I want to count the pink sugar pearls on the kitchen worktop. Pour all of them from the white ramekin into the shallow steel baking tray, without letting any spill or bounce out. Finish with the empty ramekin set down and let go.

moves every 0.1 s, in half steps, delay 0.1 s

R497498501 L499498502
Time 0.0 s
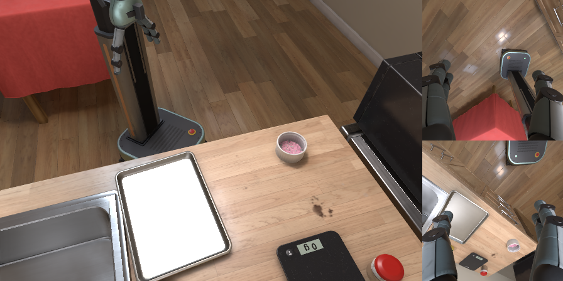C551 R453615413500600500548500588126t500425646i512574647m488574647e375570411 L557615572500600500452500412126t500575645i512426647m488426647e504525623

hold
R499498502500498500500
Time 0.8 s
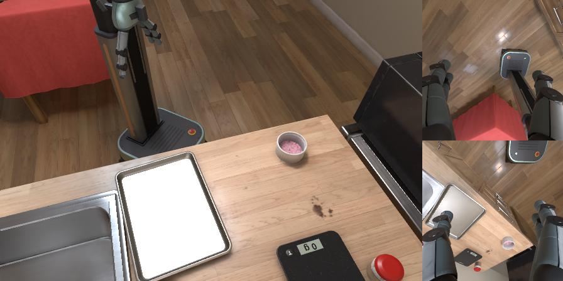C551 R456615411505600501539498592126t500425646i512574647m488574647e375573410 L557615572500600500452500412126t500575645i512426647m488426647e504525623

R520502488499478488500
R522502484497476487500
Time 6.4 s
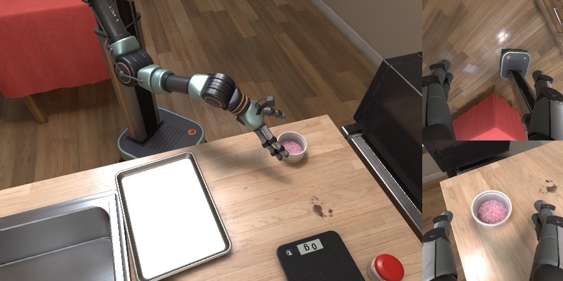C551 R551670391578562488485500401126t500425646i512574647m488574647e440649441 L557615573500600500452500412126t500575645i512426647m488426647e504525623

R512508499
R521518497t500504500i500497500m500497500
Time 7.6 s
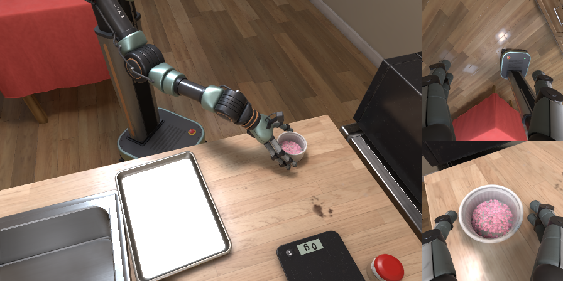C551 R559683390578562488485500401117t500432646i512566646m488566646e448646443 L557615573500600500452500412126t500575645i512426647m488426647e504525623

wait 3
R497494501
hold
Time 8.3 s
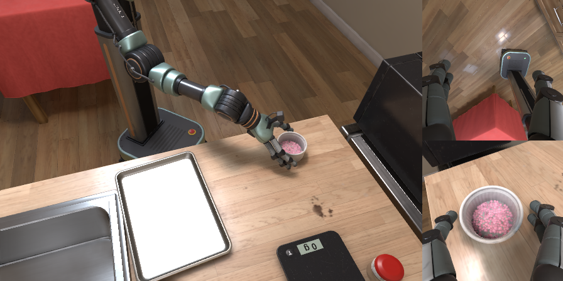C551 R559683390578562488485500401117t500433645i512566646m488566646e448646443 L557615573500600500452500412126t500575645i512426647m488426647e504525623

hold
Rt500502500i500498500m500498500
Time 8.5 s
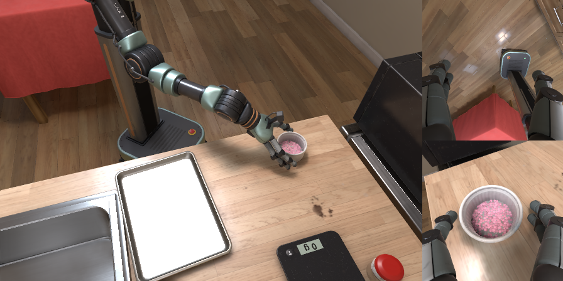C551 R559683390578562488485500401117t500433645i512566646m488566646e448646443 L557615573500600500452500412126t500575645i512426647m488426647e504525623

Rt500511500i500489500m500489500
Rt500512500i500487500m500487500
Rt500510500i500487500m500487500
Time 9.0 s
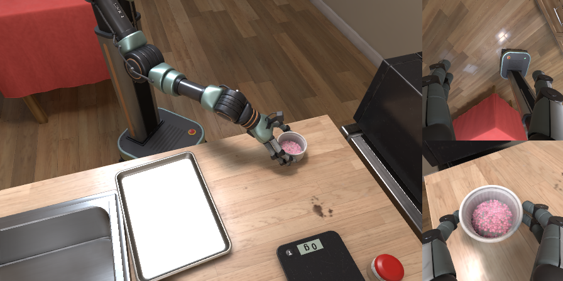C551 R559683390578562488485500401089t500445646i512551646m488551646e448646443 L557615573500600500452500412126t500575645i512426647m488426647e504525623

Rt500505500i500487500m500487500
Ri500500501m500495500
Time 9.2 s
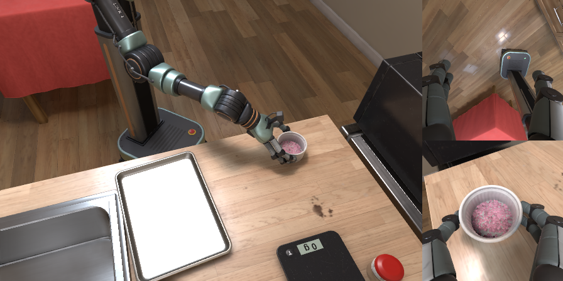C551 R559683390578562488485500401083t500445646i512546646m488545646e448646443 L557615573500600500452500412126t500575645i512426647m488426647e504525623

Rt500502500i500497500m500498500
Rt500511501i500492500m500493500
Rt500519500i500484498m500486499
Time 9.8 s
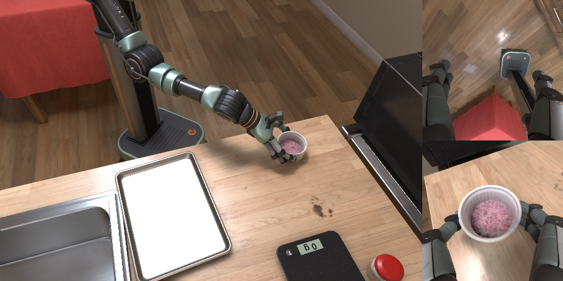C551 R559683390578562488485500401081t500447646i512545646m488544647e448646443 L557615573500600500452500412126t500575645i512426647m488426647e504525623

R483452494501490498500
R462444478500486500500
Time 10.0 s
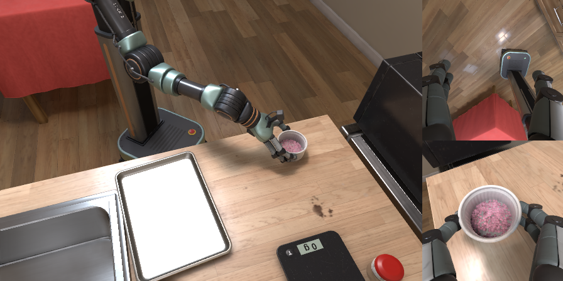C551 R558679390578561490486501401080t500447646i512545647m488544647e447646441 L557615573500600500452500412126t500575645i512426647m488426647e504525623

R442450464500484500500
R425460453500482500500
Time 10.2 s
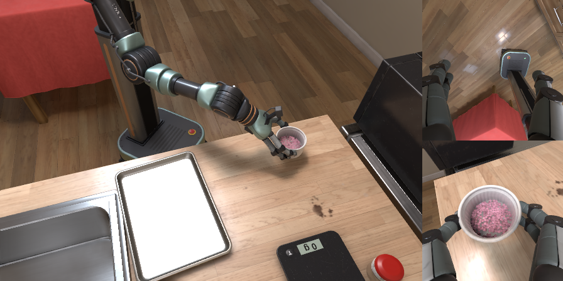C551 R556675388578562493490501400080t500447646i512545647m488544647e445645440 L557615573500600500452500412126t500575645i512426647m488426647e504525623

R418472450501484498500
R415480446504490500500
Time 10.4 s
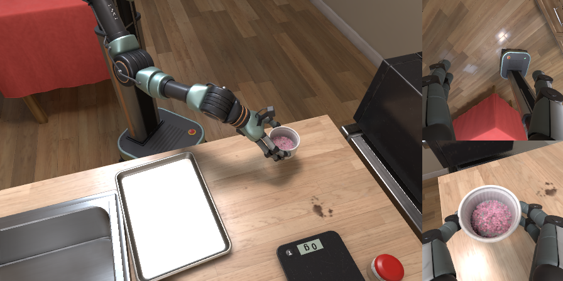C551 R549671384579562497496500400080t500447646i512545647m488544647e440644434 L557615573500600500452500412126t500575645i512426647m488426647e504525623

R414484448510494503500
R415486450513500505500
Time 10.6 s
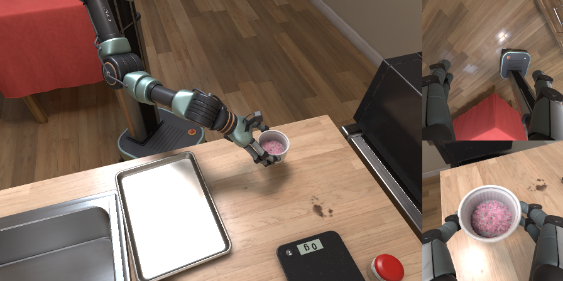C551 R538669377579562502501503400080t500447646i512545647m488544647e431641426 L557615572500600500452500412126t500575645i512426647m488426647e504525623

R413492454516504508500
R413494458521508508500
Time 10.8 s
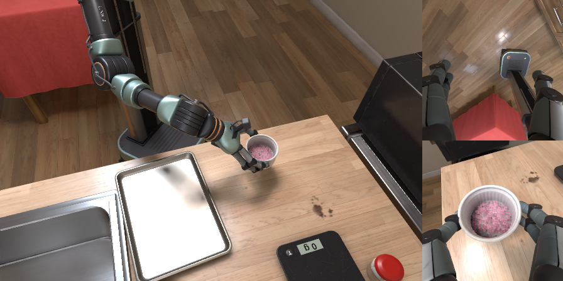C551 R529668372577563505501508400080t500447646i512545647m488544647e425639423 L557615572500600500452500412126t500575645i512426647m488426647e504525623

R411494459524512510500
R412496465525514508500
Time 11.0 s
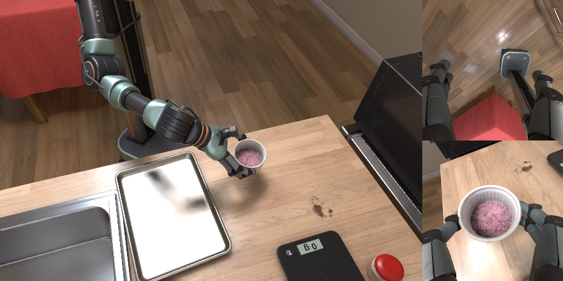C551 R520667367576565508497515401080t500447646i512545647m488544647e420636419 L557615572500600500452500412126t500575645i512426647m488426647e504525623

R412498467527518509500
R413498472527520509500
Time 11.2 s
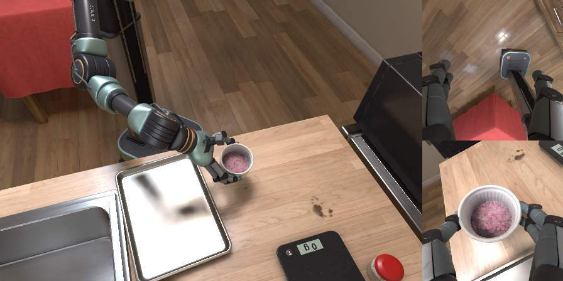C551 R513667364574566510493522403080t500447646i512545647m488544647e417635418 L557615572500600500452500412126t500575645i512426647m488426647e504525623

R413500476529520508500
R416500480529522508500
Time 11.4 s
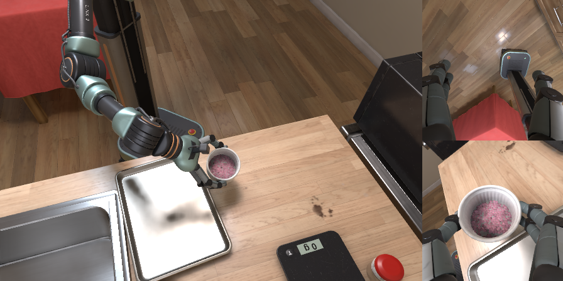C551 R504667361573568511485531406080t500447646i512545647m488544647e411633416 L557615572500600500452500412126t500575645i512426647m488426647e504525623

R416502480530524506500
R420504482530524506500
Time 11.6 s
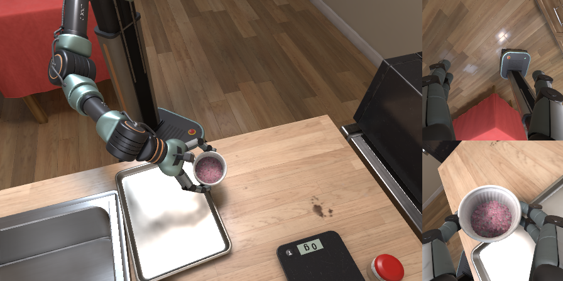C551 R495668358572568513477541412080t500447646i512545647m488544647e405630414 L557615572500600500452500412126t500575645i512426647m488426647e504525623

R420506482532526507500
R428504484529524505500
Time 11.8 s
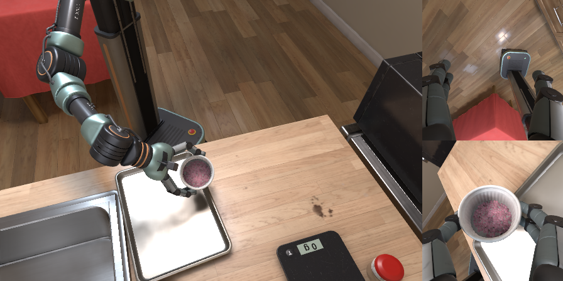C551 R487669356572568514468549419080t500447646i512545647m488544647e399627413 L557615572500600500452500412126t500575645i512426647m488426647e504525623

R437504486527522505500
R455504491519516503500
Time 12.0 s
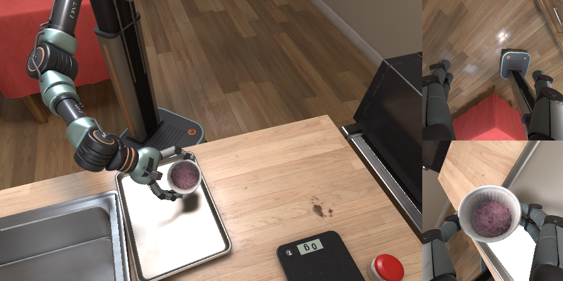C551 R479669354571568515460557428080t500447646i512545647m488544647e395625413 L557615572500600500452500412126t500575645i512426647m488426647e504525623

R471502495513510502500
R486500497506504501500
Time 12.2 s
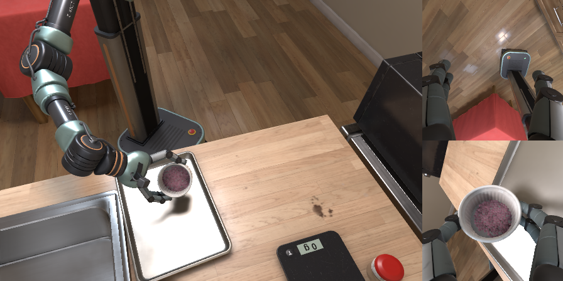C551 R474670353572568516455562436080t500447646i512545647m488544647e392623412 L557615572500600500452500412126t500575645i512426647m488426647e504525623

R493496501
R498496504500500500500
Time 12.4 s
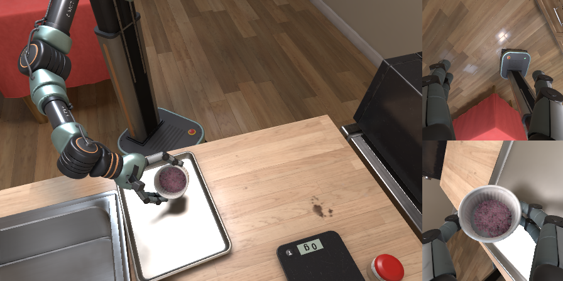C551 R473671352572568516454564438080t500447646i512545647m488544647e392623412 L557615572500600500452500412126t500575645i512426647m488426647e504525623

hold
L498498504
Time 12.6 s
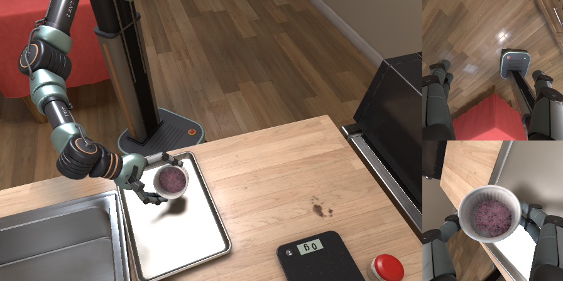C551 R473671352572568516454564438080t500447646i512545647m488544647e392623412 L557615572500600500452500412126t500575645i512426647m488426647e504525623

hold
hold
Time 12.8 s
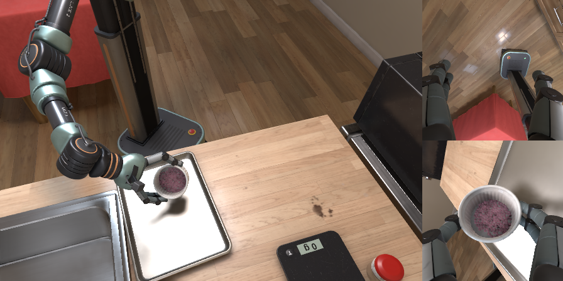C551 R473671352572568516454564439080t500447646i512545647m488544647e392623412 L557615572500600500452500412126t500575645i512426647m488426647e504525623

R499496502504504500500
R502496501509510500500
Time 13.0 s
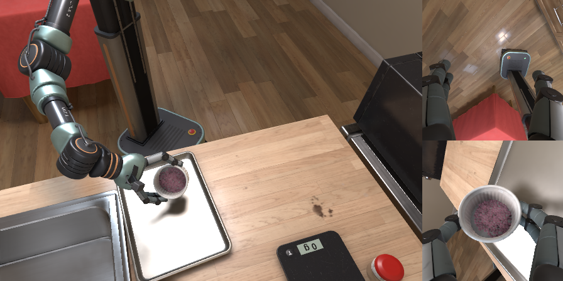C551 R473671352572568516454564438080t500447646i512545647m488544647e392623412 L557615572500600500452500412126t500575645i512426647m488426647e504525623

R504496500515518501500
R507496499521524502500
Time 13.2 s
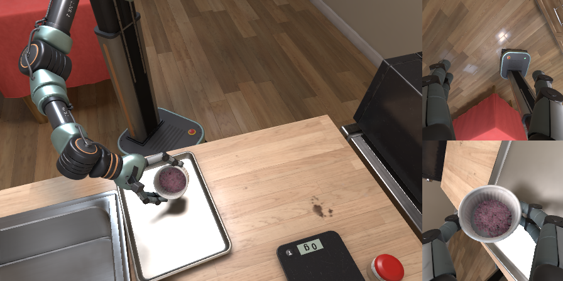C551 R473671352572567516452566442080t500447646i512545647m488544647e393623412 L557615572500600500452500412126t500575645i512426647m488426647e504525623

R507498499525528504500
R508500497526530502500
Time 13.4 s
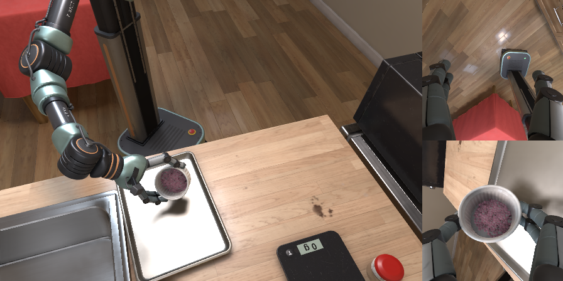C551 R474671352573567515447569451080t500447646i512545647m488544647e393623412 L557615572500600500452500412126t500575645i512426647m488426647e504525623

R508502497527530500500
R506502496527528500500
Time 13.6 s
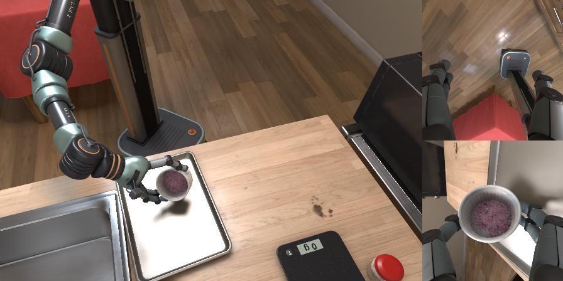C551 R475671351574566513441572464080t500447646i512545647m488544647e393624413 L557615572500600500452500412126t500575645i512426647m488426647e504525623

R506504496527528500500
R504504496527530500500
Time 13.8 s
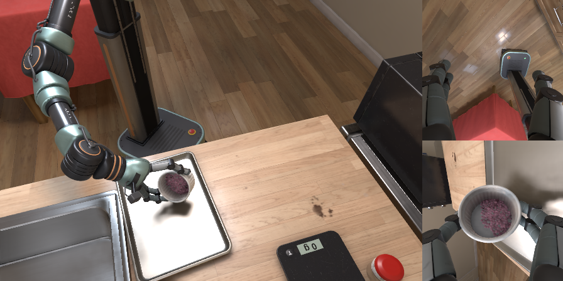C551 R476672350575565512438575477080t500447646i512545647m488544647e394625413 L557615572500600500452500412126t500575645i512426647m488426647e504525623

R504504496529530501500
R503502495527528500500
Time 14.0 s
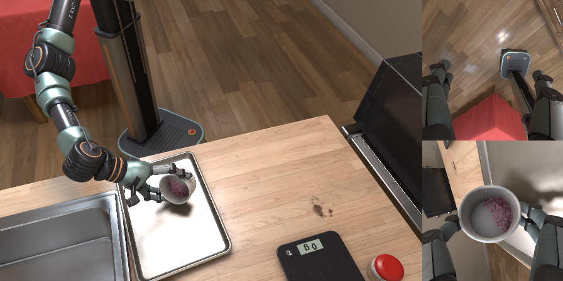C551 R477673349576564510436577496080t500447646i512545647m488544647e394625413 L557615572500600500452500412126t500575645i512426647m488426647e504525623

R503500495526526497500
R500500496526526497500
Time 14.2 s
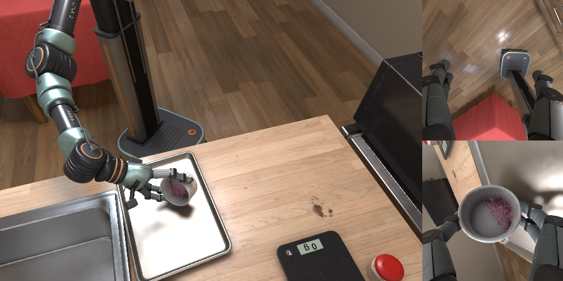C551 R477673349577563509436577506080t500447646i512545647m488544647e395626413 L557615572500600500452500412126t500575645i512426647m488426647e504525623

R500500496526524497500
R500500496526524497500
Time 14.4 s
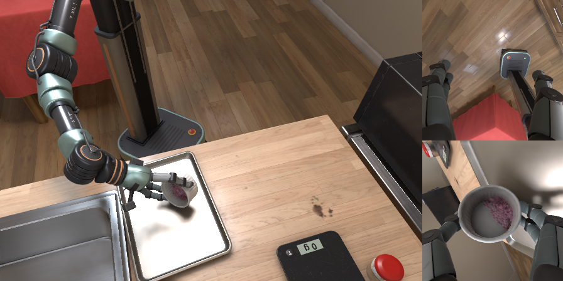C551 R477674348578562508438576519080t500447646i512545647m488544647e395626413 L557615572500600500452500412126t500575645i512426647m488426647e504525623

R500500496526522497500
R497500496523522498500
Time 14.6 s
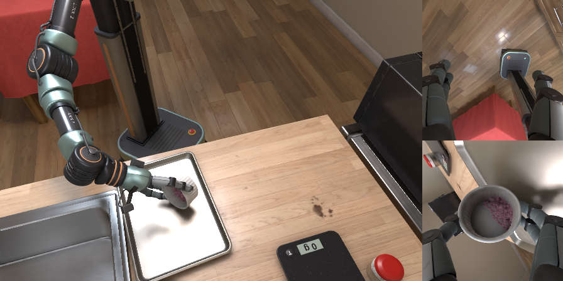C551 R478674347579560507441574531080t500447646i512545647m488544647e396626414 L557615572500600500452500412126t500575645i512426647m488426647e504525623

R497498496521522497500
R497498496521520497500
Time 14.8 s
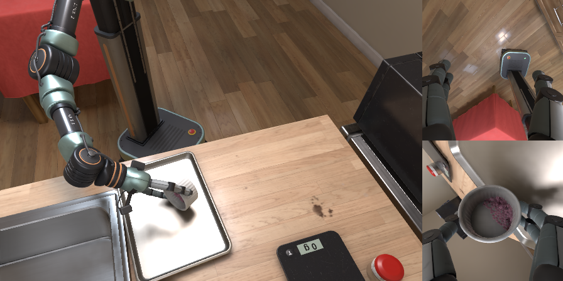C551 R478674346580559506444571542080t500447646i512545647m488544647e396627414 L557615572500600500452500412126t500575645i512426647m488426647e504525623

R496498498522518496500
R496498498522518496500
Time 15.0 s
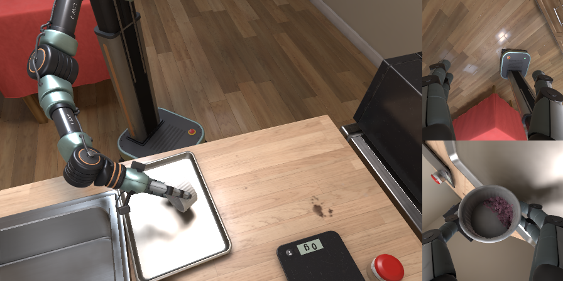C551 R477675346581558505448568552080t500447646i512545647m488544647e395627414 L557615572500600500452500412126t500575645i512426647m488426647e504525623

R495500497521520495500
R496496498521518495500
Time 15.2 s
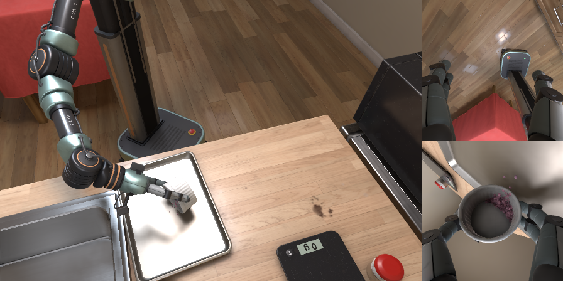C551 R477675345582557504453564561080t500447646i512545647m488544647e396627414 L557615572500600500452500412126t500575645i512426647m488426647e504525623

R494496499521518493500
R494494499521518493500
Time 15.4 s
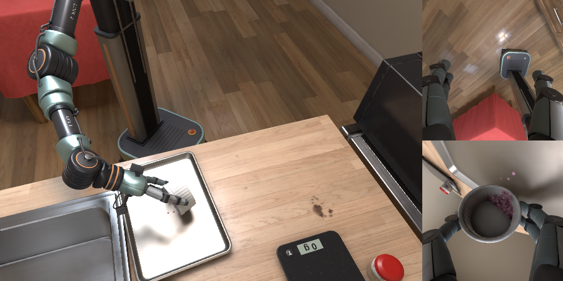C551 R477675345584555502459560568080t500447646i512545647m488544647e395627414 L557615572500600500452500412126t500575645i512426647m488426647e504525623

R494496499521518493500
R496494500521516493500
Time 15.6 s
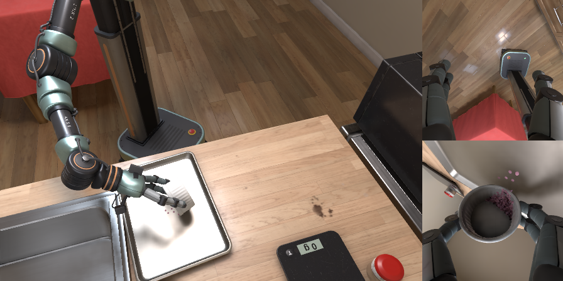C551 R476675344585553501465555575080t500447646i512545647m488544647e394627414 L557615572500600500452500412126t500575645i512426647m488426647e504525623

R494496499522516491500
R494496499522516491500
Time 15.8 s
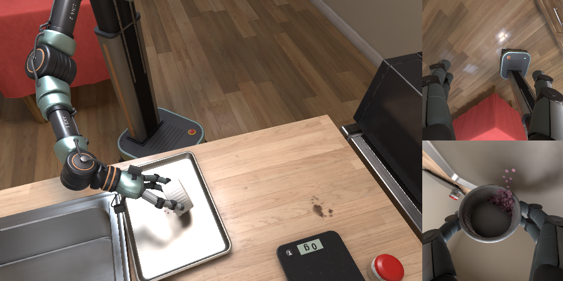C551 R476675344587550500472548583080t500447646i512545647m488544647e393628415 L557615572500600500452500412126t500575645i512426647m488426647e504525623

R493498501523516489500
R492496503522516488500
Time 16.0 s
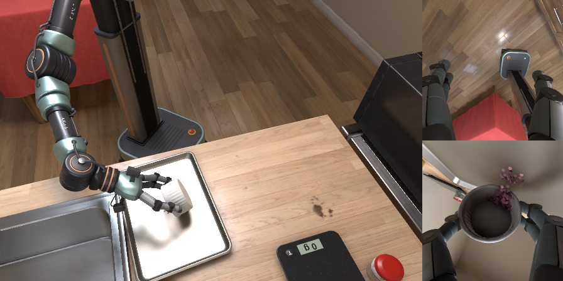C551 R476675343588548499477544587080t500447646i512545647m488544647e393628415 L557615572500600500452500412126t500575645i512426647m488426647e504525623

R492496503522514488500
R492494503522514488500
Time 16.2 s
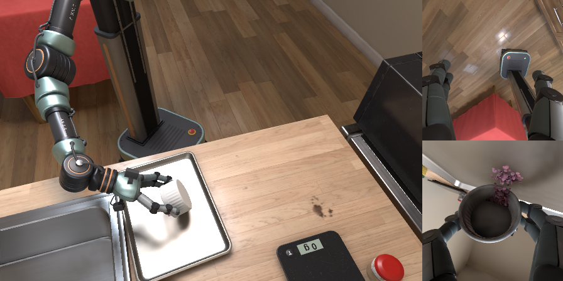C551 R475675343590544497485536592080t500447646i512545647m488544647e392628416 L557615572500600500452500412126t500575645i512426647m488426647e504525623

R492494503521514486500
R492492503521512486500
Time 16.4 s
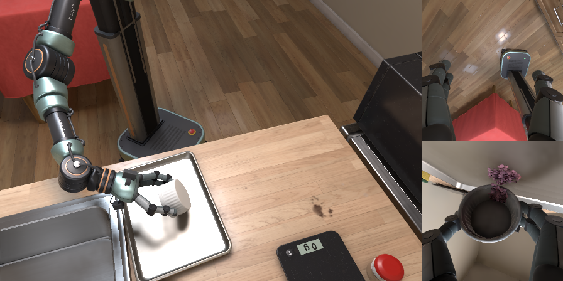C551 R474674343592540496492528595080t500447646i512545647m488544647e391629416 L557615572500600500452500412126t500575645i512426647m488426647e504525623

R494490504519510485500
R496486504516510486500
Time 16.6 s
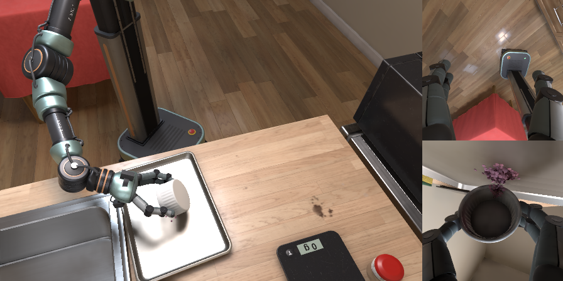C551 R474674343593536495497522598080t500447646i512545647m488544647e390629417 L557615572500600500452500412126t500575645i512426647m488426647e504525623

R495488506512506490500
R496492504507504495500
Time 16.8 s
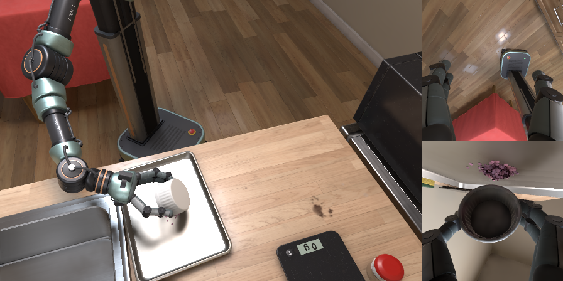C551 R473673343595531494501516599080t500447646i512545647m488544647e389629417 L557615572500600500452500412126t500575645i512426647m488426647e504525623

R496494503
hold
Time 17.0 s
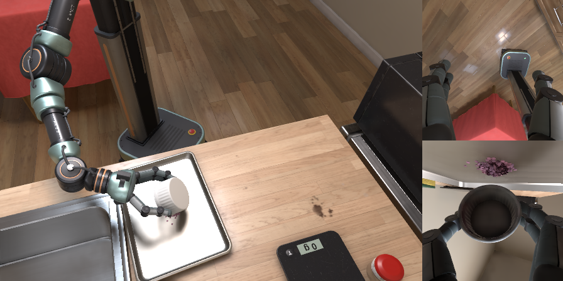C551 R473672343595530494502514599080t500447646i512545647m488544647e389629417 L557615572500600500452500412126t500575645i512426647m488426647e504525623

hold
hold
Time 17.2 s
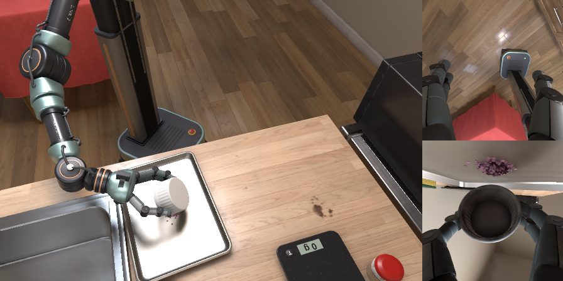C551 R473672343595530493503514599080t500447646i512545647m488544647e388629417 L557615572500600500452500412126t500575645i512426647m488426647e504525623

hold
R500496504
hold
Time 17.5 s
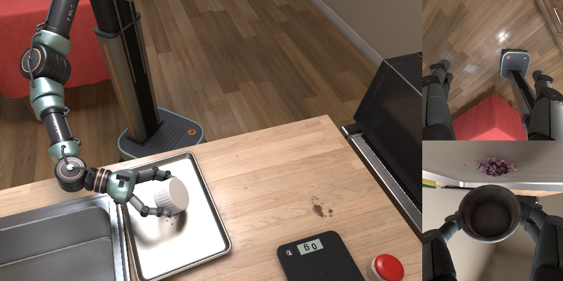C551 R473672343595530493502514599080t500447646i512545647m488544647e388629417 L557615572500600500452500412126t500575645i512426647m488426647e504525623

R499496506
hold
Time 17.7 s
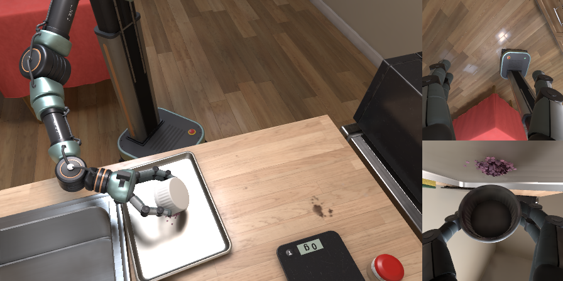C551 R473672343595530493503514599080t500447646i512545647m488544647e388629417 L557615572500600500452500412126t500575645i512426647m488426647e504525623

hold
hold
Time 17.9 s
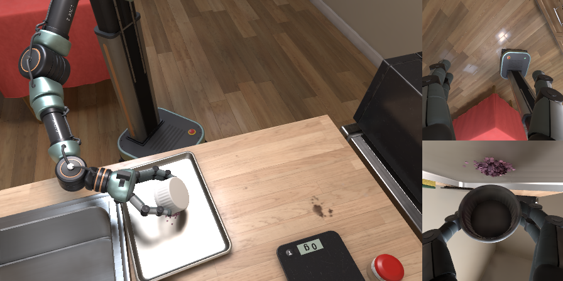C551 R473672344595530493503514599080t500447646i512545647m488544647e388629417 L557615572500600500452500412126t500575645i512426647m488426647e504525623

R501494503494496504500
R500492504487492509500
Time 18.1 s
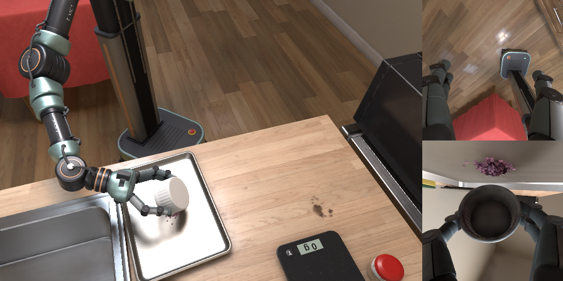C551 R473672344595530493502514599080t500447646i512545647m488544647e388629417 L557615572500600500452500412126t500575645i512426647m488426647e504525623

R499488506476486517500
R497486510463478524500
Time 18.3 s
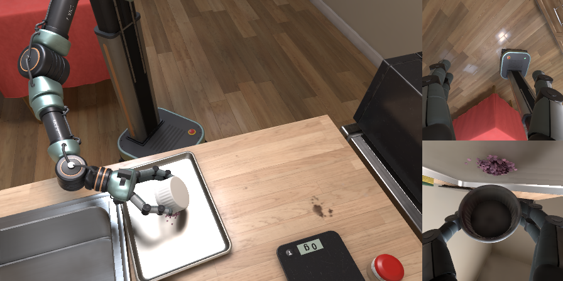C551 R473672344594534495498520598080t500447646i512545647m488544647e388628417 L557615572500600500452500412126t500575645i512426647m488426647e504525623

R499484511451470527500
R500484513444464526500
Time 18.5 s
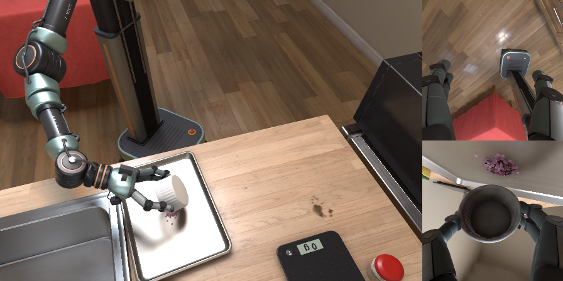C551 R473671345591542498487534593080t500447646i512545647m488544647e387626416 L557615572500600500452500412126t500575645i512426647m488426647e504525623

R501484512442458522500
R499486511444456519500
